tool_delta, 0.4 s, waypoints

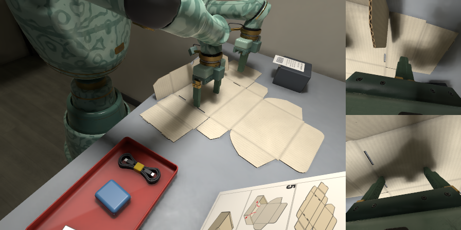R 161 427 550, 13 98 -12, 69 0 73, 102. L 312 403 715, 7 99 -11, 70 3 72, 0. Base. Camera 1263, 7 69 72, 99 -10 0

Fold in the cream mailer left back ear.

R504499515500501499501 L424538513496481499501 B500500500
